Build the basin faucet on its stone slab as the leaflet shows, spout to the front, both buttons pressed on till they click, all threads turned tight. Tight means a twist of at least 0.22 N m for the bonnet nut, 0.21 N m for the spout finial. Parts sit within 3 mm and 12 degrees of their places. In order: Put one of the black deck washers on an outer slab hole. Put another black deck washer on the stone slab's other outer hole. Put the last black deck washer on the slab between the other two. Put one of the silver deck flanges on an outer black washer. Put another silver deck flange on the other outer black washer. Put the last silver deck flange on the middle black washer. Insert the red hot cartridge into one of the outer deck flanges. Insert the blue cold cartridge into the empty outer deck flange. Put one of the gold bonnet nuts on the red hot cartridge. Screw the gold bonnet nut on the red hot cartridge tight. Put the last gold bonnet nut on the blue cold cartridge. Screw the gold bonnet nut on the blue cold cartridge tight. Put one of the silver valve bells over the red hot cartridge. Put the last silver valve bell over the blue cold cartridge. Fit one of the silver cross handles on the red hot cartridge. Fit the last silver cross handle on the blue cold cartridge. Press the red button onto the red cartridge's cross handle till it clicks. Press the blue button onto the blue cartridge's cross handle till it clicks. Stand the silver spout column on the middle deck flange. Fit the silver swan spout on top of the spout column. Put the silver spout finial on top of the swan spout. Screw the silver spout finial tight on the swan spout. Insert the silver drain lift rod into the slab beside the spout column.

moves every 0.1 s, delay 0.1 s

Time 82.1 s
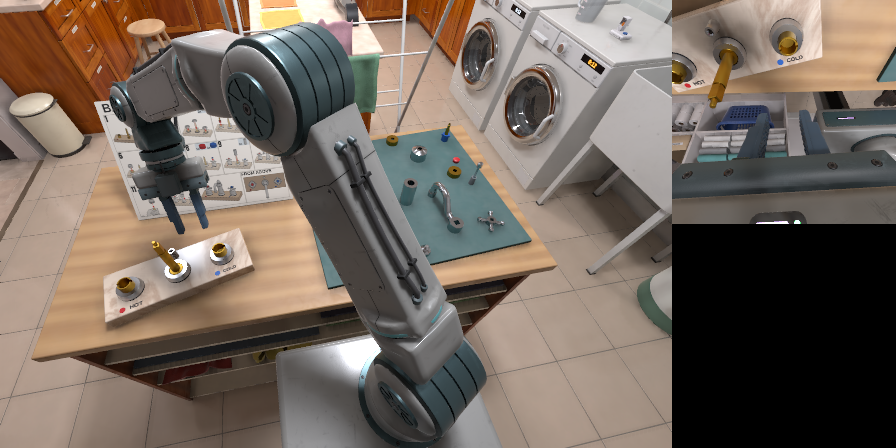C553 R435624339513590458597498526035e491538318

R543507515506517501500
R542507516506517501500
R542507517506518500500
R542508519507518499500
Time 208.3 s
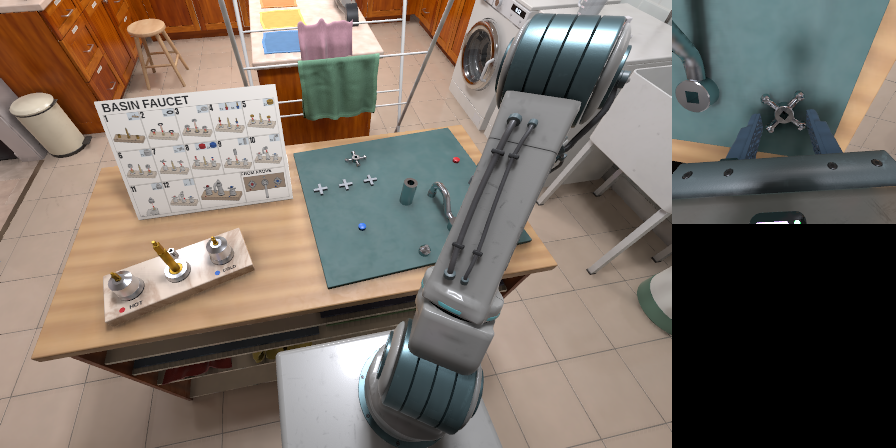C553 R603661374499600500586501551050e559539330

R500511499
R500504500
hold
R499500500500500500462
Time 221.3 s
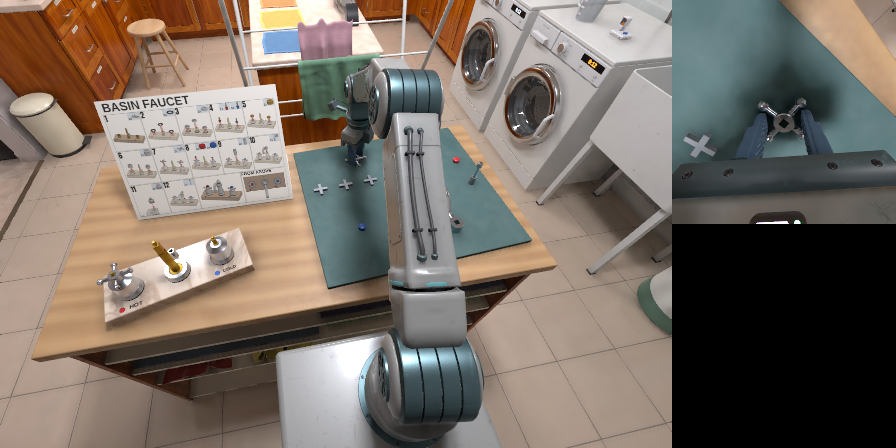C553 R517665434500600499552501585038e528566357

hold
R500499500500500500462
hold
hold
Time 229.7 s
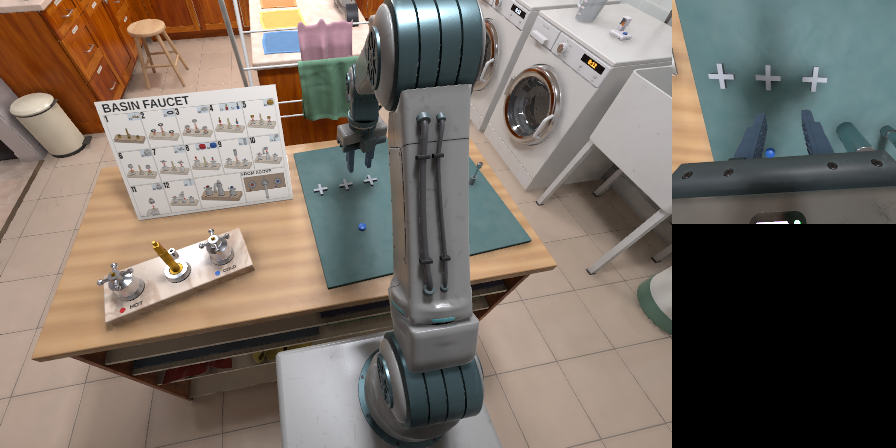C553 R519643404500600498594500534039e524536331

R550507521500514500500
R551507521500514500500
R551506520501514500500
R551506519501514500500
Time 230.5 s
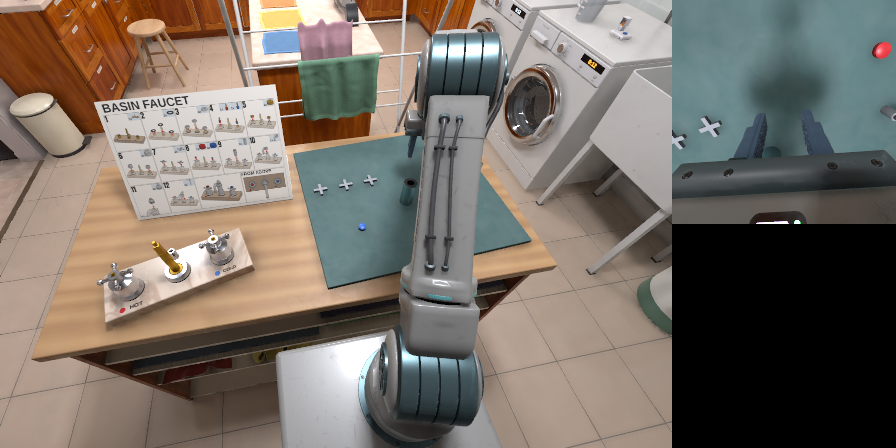C553 R563649422499600499600501493039e541551347

R551507519501514500500
R551507519500513500500
R548507518500513500500
R534512514501509500500
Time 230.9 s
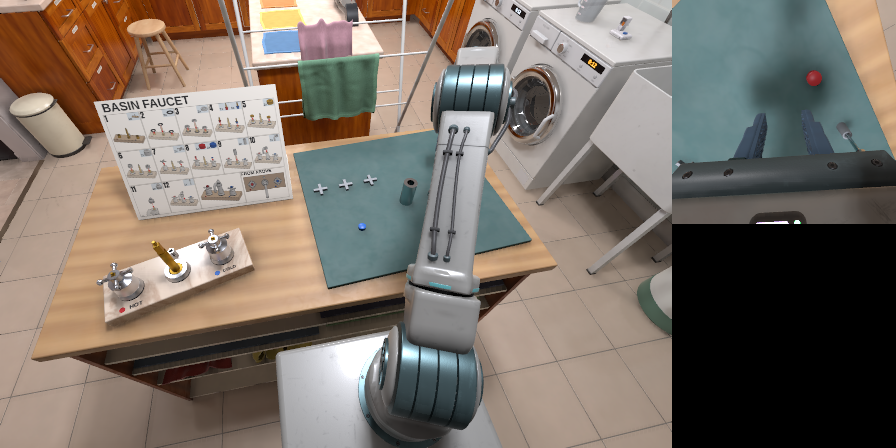C553 R585652430500600499596500473039e552565354

R520515508501505500500
R507511503
hold
hold
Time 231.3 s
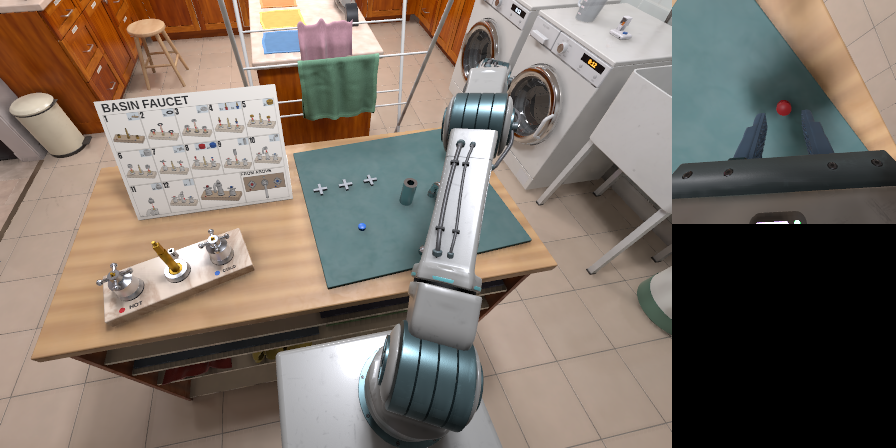C553 R595657434499600499593500464039e559576357

hold
R500508500
R500515500
R500519500
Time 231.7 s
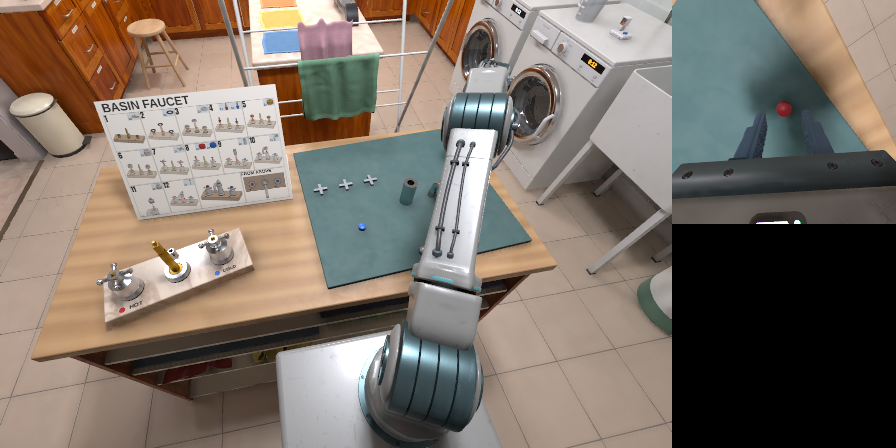C553 R595658434499600500593500464039e559576358

R500517500500501500490
R500511500
R500504500
hold
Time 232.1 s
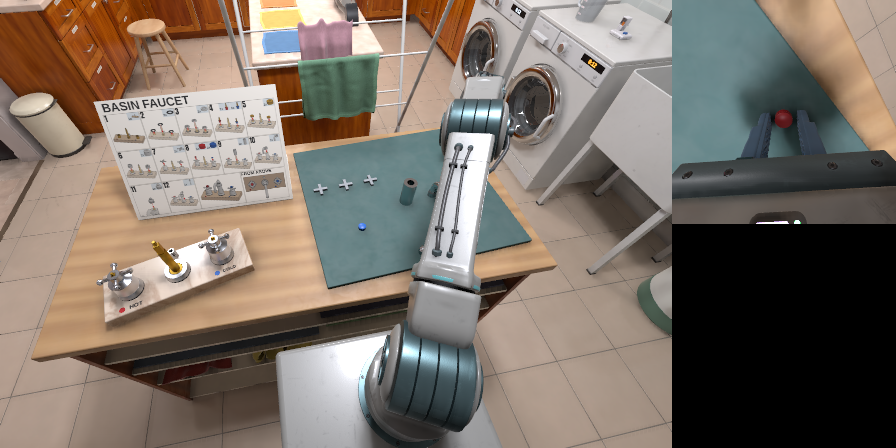C553 R595665434499600499593500463029e559579359

hold
hold
R500500500500500500471
hold
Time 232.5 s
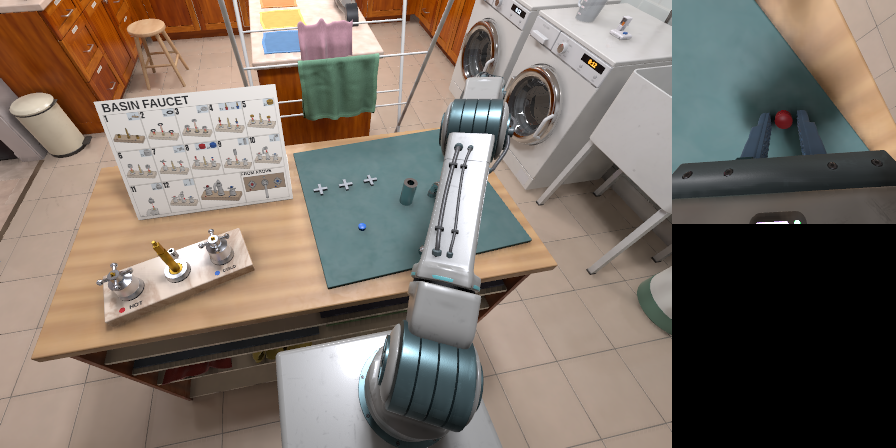C553 R595665434499600500593500463018e559579359

hold
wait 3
R500490500
R497479499500499500500
R484474492500496500500
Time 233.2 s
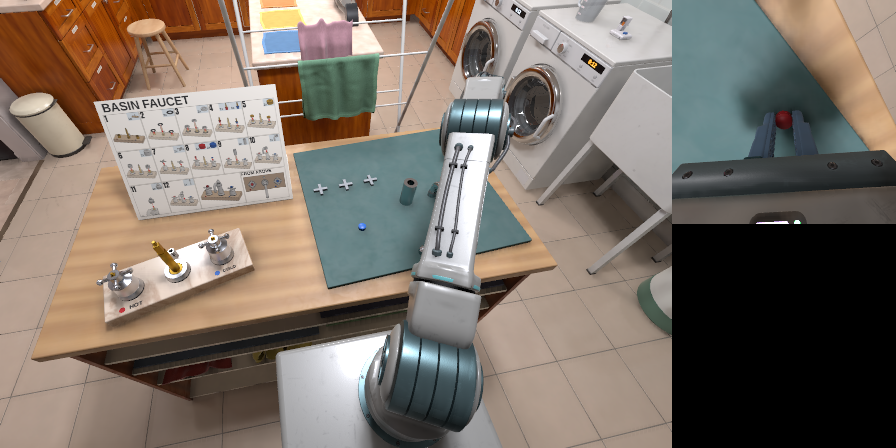C553 R595662434499600500593500463019e558577358

R469477484500493500500
R458482478500491499500
R453487475499490500500
R452490474499489500500
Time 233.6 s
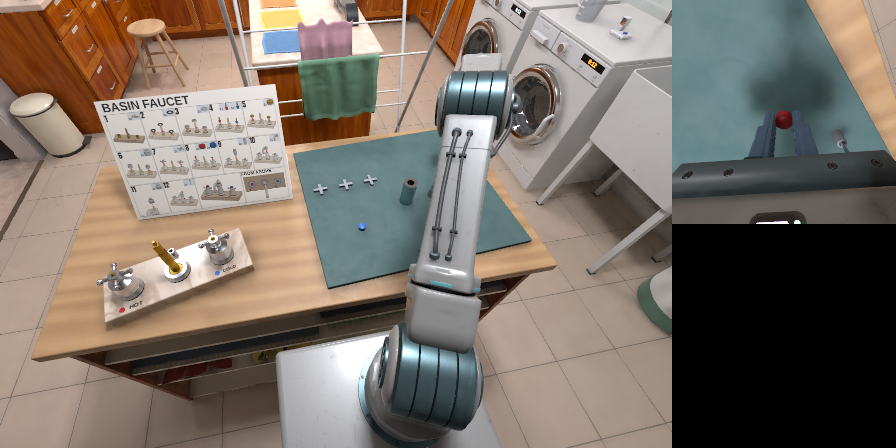C553 R584654428500600500596500472019e551563353

R452490474499489500500
R451490474500489500500
R451490474500490500500
R451490474499489500500
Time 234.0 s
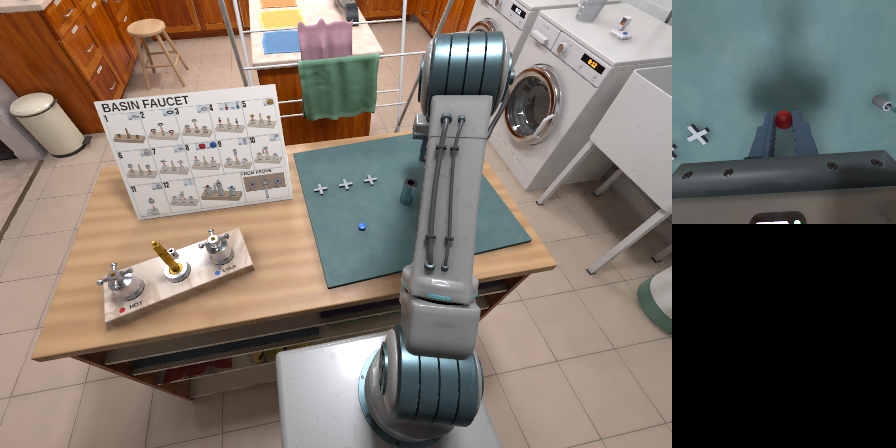C553 R563650417500600500599500488019e540548344

R451490474499489501500
R452490474499489501500
R452490474500490500500
R451491474500490500500
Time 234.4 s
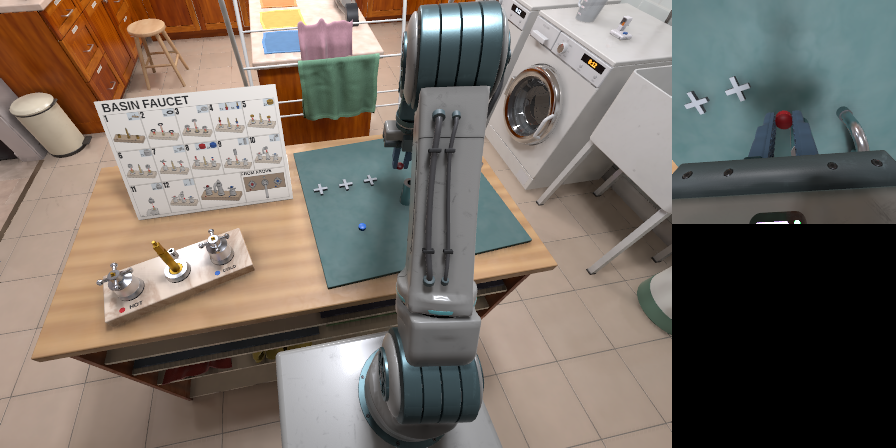C553 R542645406500600499600500504019e531538334

R451491474500489500500
R452490475499489500500
R452490475499489500500
R452491474500489500500
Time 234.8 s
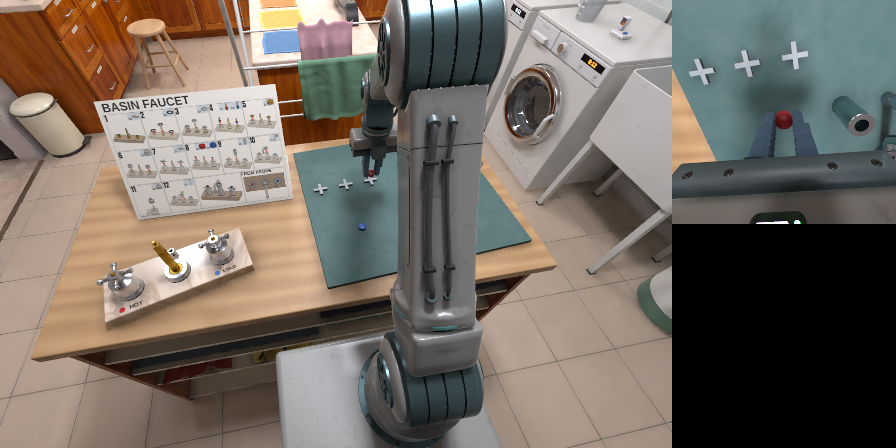C553 R522641395500600500598500520019e524531324

R451491474500490500500
R451490474500490500500
R451490474499489501500
R452490474499489501500
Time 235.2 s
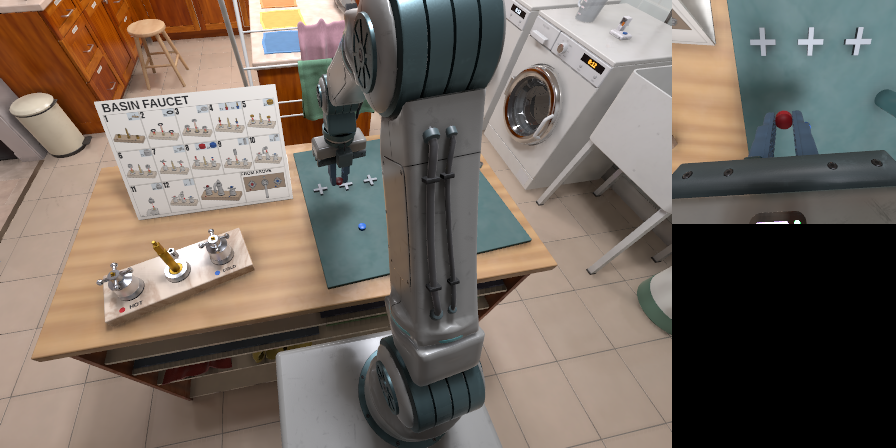C553 R501637384501600500594499535019e519526315

R452490475500489500500
R452491475500489500500
R451491474500489500500
R451490474500490500500
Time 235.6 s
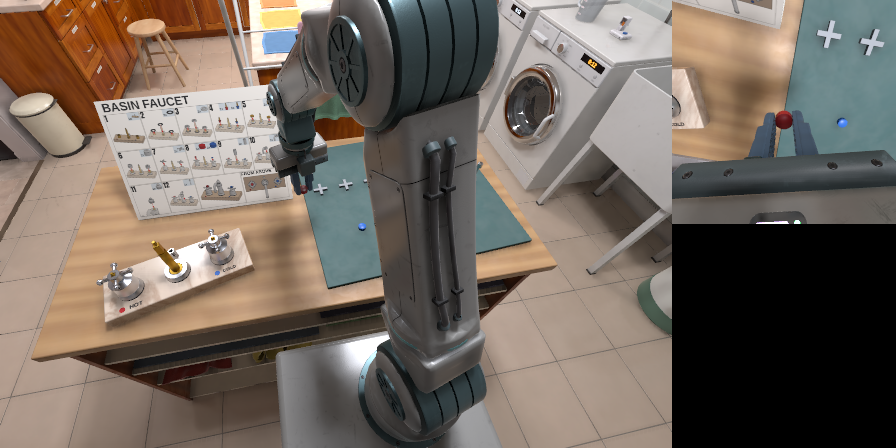C553 R481633373501600500587500550019e514524309

R452490474500490500500
R452491474499489501500
R452491475499489501500
R451491475500489500500
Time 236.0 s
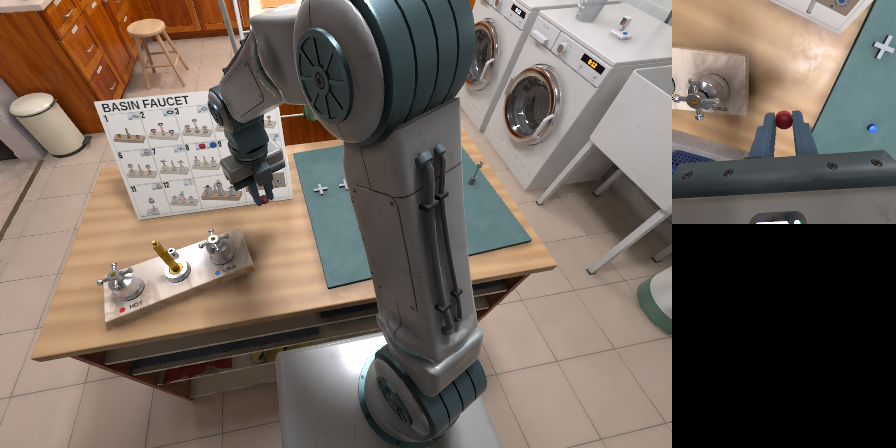C553 R460629362501600500578500563019e509524305

R451490474500489500500
R451490474500489500500
R452491474500490500500
R452491474500489501500
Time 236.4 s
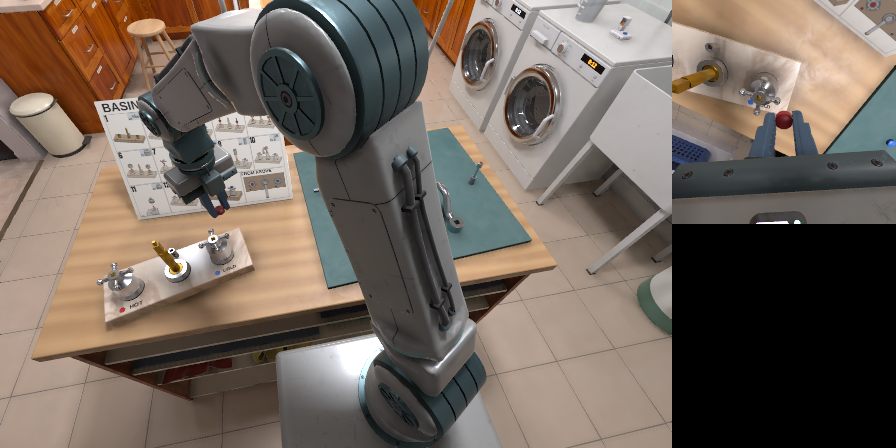C553 R439625351501600500567500574019e501526304

R452491474500489501500e476509497
R452490474500489500500
R451491474500490500500
R451491475500490500500
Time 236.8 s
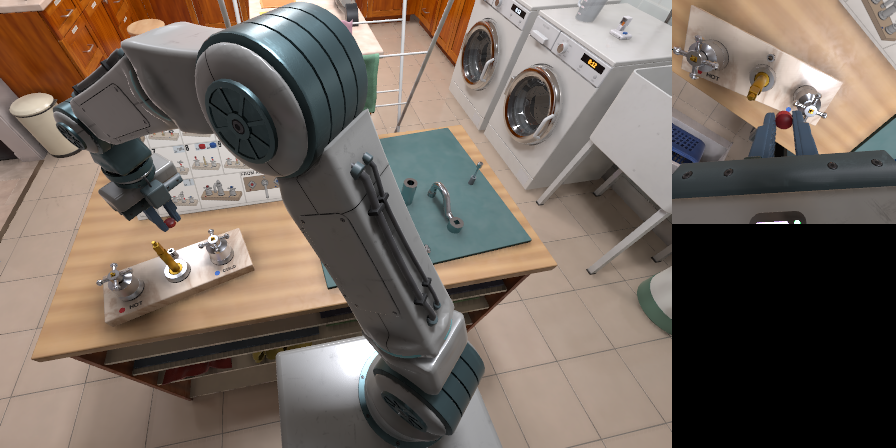C553 R418621340501600500554500584019e491530303

R453492475500489500500
R455498476500490501500
R459506478500491501500
R470518484500493500500
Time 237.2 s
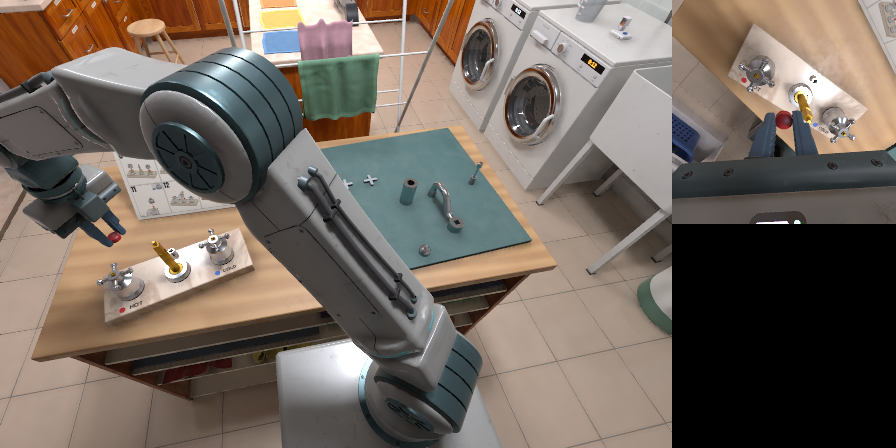C553 R398618329501600500541500591019e479538303

R481528490500495500500
R491531495
R496530498
R499527500
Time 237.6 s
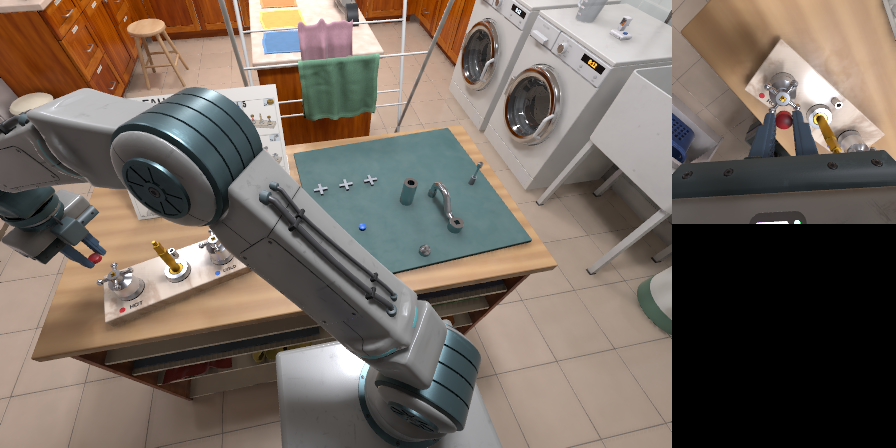C553 R389629324501600500533500594019e470545303

R500523500
R501513500
hold
hold
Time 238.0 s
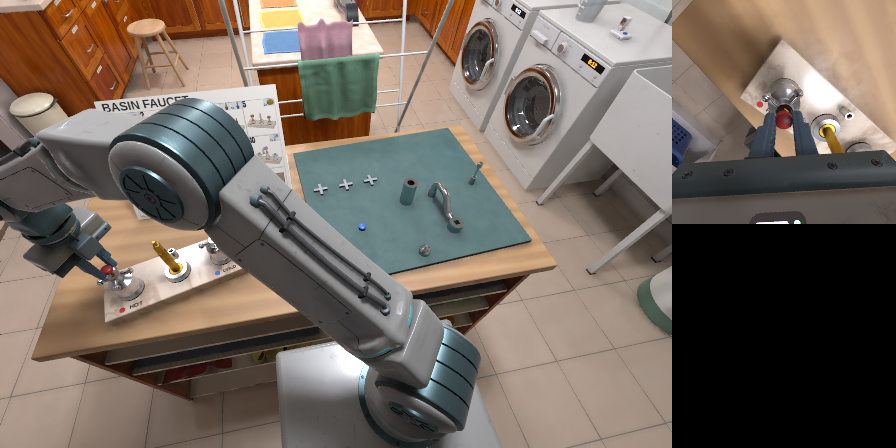C553 R388638323501600500534500594019e468548304

hold
hold
R500502500500500501500
R501504500
R501505500500500501500
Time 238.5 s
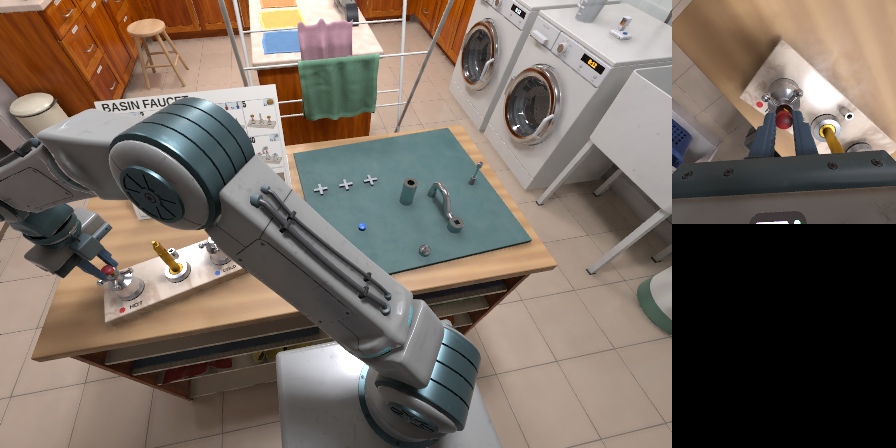C553 R388638324501600500534500594019e468548304

R500504500
R500505500
R500505500
R501505500
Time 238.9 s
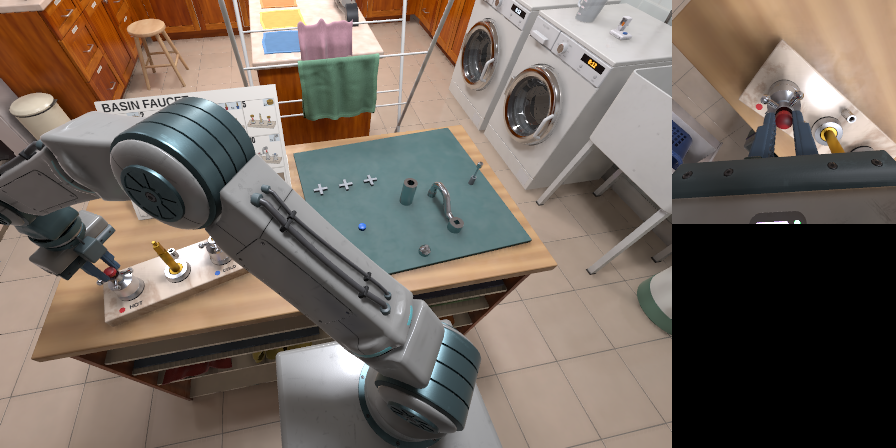C553 R389640324500600500534500594019e468548305

R501505500
R501505500
R501507500
hold
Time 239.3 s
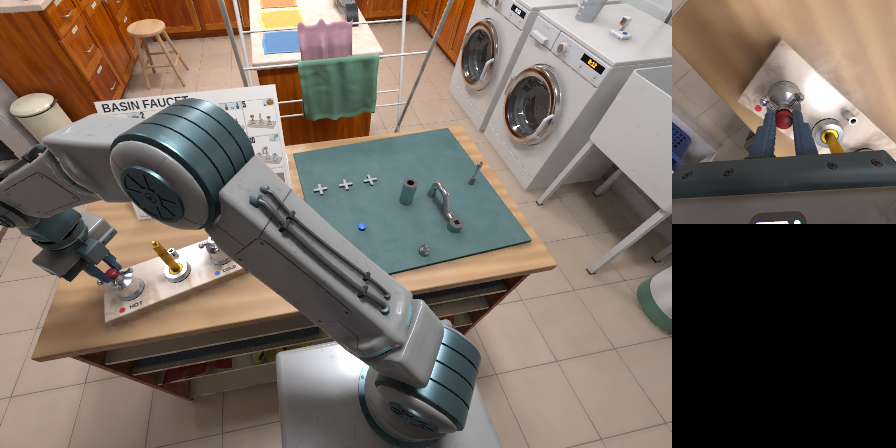C553 R388642324499600500534500594019e468548305

hold
R500502500
R500499500500500500500
R500498500
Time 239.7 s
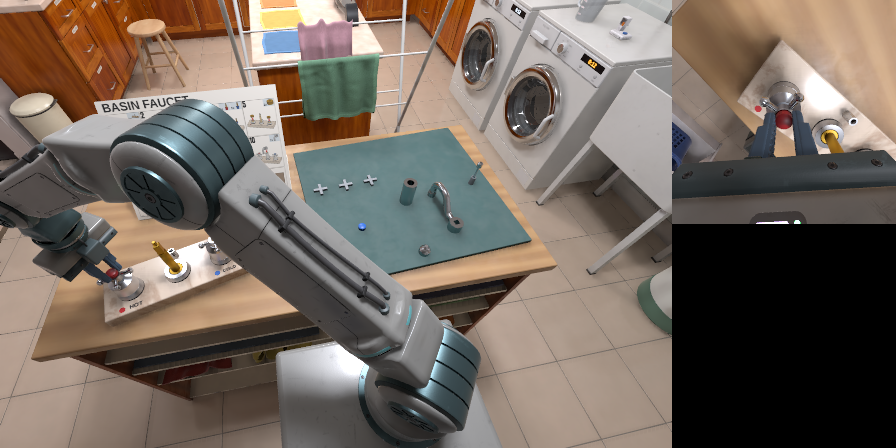C553 R388642324500600500534500594019e468548305

hold
hold
R500498500500500501515
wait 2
R500498500500500500500
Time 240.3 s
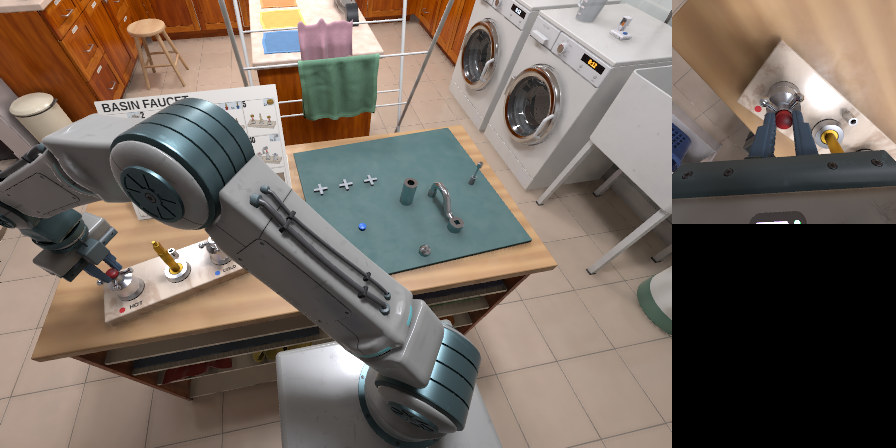C553 R389642324499600500534500594019e468548305

hold
hold
hold
hold
R501487500
